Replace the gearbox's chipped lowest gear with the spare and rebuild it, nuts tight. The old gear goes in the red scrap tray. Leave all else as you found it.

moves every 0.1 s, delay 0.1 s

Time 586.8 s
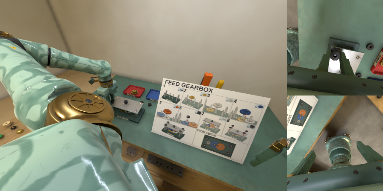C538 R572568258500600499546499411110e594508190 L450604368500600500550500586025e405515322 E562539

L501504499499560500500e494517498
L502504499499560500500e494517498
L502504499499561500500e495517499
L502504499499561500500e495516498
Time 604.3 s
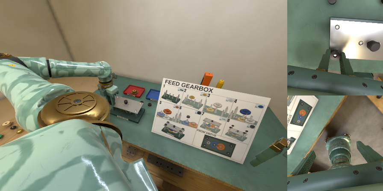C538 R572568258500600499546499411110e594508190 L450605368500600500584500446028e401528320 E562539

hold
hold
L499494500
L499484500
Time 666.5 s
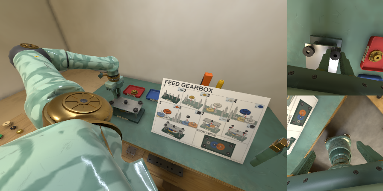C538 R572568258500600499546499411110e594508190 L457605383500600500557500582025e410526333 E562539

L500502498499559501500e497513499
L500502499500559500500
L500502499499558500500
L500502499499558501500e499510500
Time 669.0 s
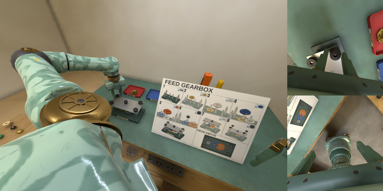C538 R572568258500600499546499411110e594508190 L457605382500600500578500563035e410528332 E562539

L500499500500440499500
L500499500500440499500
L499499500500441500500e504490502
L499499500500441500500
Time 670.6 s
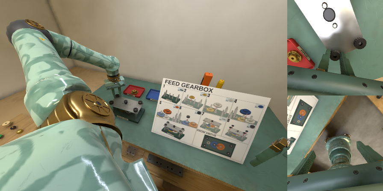C538 R572568258500600499546499411110e594508190 L457605382500600500410500457026e418511335 E562539

L500500499500525500500e494508498
L500500499499547500500
L500500500499558500500
L500500500500560500500e492513498
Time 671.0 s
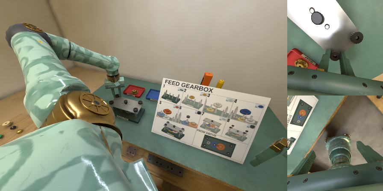C538 R572568258500600499546499411110e594508190 L457605382500600500400500492026e416514334 E562539

L500500500500559500500
L501500499499559500500
L501500499500560500500e494513498
L501500499500560500500
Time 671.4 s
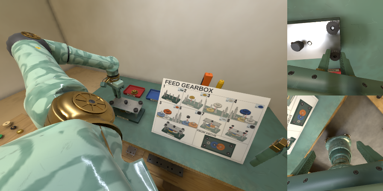C538 R572568258500600499546499411110e594508190 L457605383500600500432500573026e413519334 E562539

L501500499499560500500e496513499
L501500499499560501500
L501500499500560501500
L502500498500560500500e496511498
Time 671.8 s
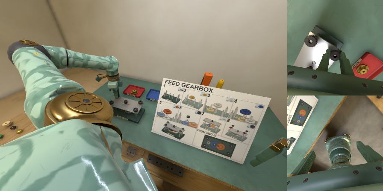C538 R572568258500600499546499411110e594508190 L457605383500600500515500599026e411523333 E562539

L501500498499560500500
L501500498499559500500e496512498
L501500498499559500500
L501500498499560500500e498513500
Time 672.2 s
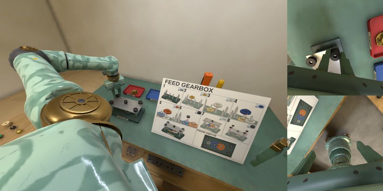C538 R572567258500600499546499411110e594508190 L457605383500600501587500550026e409528332 E562539

L501500497499560501500
L501500497499560501500
L501500497499560501500e499511499
L501500497499556501500
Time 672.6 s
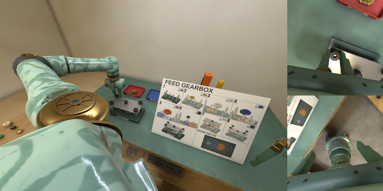C538 R572568258500600499546499411110e594508190 L457605383500600500593500463026e408533331 E562539

L500500498500541500500
L500500498500524500510
L500500498500511500500
hold
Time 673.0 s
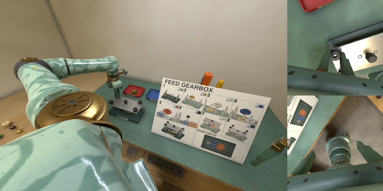C538 R572567258500600499546499411110e594508190 L457604383500600500554500416027e408535331 E562539

hold
hold
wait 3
L499500500
hold
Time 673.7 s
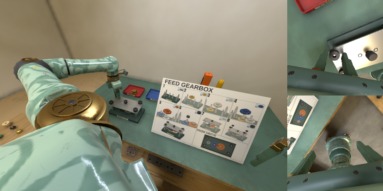C538 R572567258500600499546499411110e594508190 L457605382500600500551500414036e408535331 E562539

hold
hold
L500499500500475500500e500498500
L500499500500450500500
L500499499500441500500e501490501
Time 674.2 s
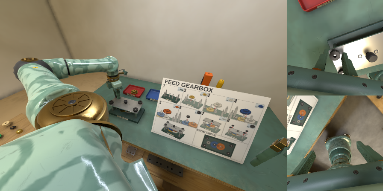C538 R572567258500600499546499411110e594508190 L457605383500600500563500423036e408535331 E562539

L499500499500441500500
L500500500501441500500e502491502
L500500500501440500500
L500499500500440499500
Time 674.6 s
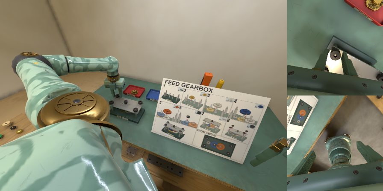C538 R572568258500600499546499411110e594508190 L457605383500600500599500512036e409530332 E562539

L499499499500441499500e503490501
L499499500500441500500
L500499500500440500500e503492502
L500500499500440500500
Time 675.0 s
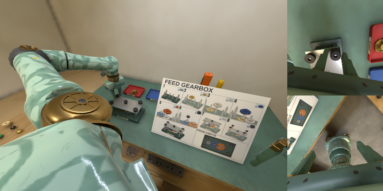C538 R572567258500600499546499411110e594508190 L457605383500600500562500578036e410526332 E562539

L500500499501441500500
L500499500500441500500e504491502
L500499500500440500500
L499500500500440500500
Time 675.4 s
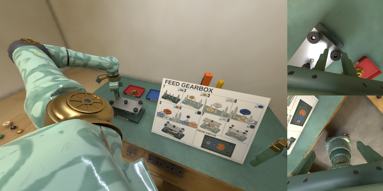C538 R572568258500600499546499411110e594508190 L457605383500600500477500597036e412522333 E562539

L500499499501441499500
L500499499501441499500e505490501
L500499500500440500500
L500499500500440500500
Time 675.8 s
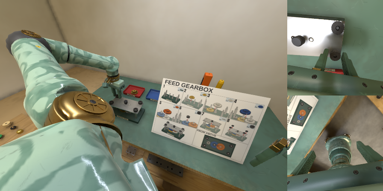C538 R572568258500600499546499411110e594508190 L457605382500600500410500543036e414517334 E562539

L500500500500444500500e506490502
L500500499500459499500
L500500500501476499465
L499499500500489500500
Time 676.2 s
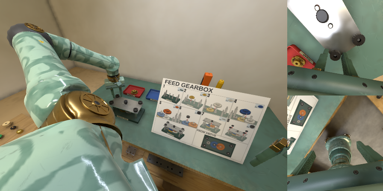C538 R572568258500600499546499411110e594508190 L457605383500600500406500466036e417513335 E562539

hold
hold
L499499499500505500500
L499499499500525500500
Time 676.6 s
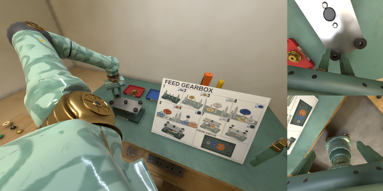C538 R572568258500600499546499411110e594508190 L457605383500600500410500457025e417512335 E562539

L500499499500547500500
L500499499500558500500e492513498
L500499499500560501500
L500499499500559501500
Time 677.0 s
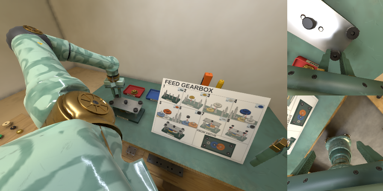C538 R572568258500600499546499411110e594508190 L457605382500600500401500515025e415515334 E562539

L500499499500559501500e494513498
L500499499500560501500
L500499499500560500500
L500499499500560500500e495512498
